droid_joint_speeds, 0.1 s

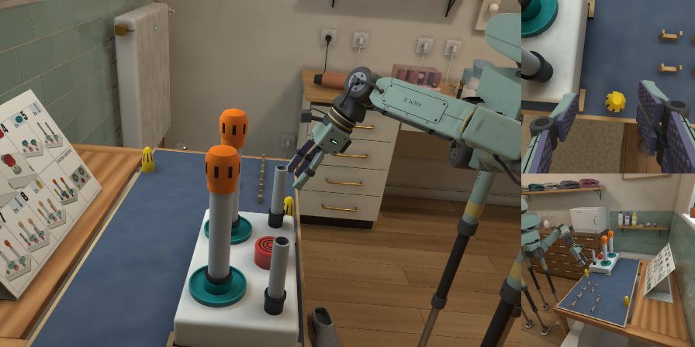R joints -86 108 71 133 88 75 -59, 653 82 152, 48 3 -88, 8 -100 0, 58. Torso joints 577. Base. Camera 739 969 603, 0 -89 -46, -100 -4 8

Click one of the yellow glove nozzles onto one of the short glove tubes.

[0.26, -0.05, 0.28, -0.12, 0.03, 0.08, -0.10, 0.52, 0.004, 0.000, 0.000, 0.00]
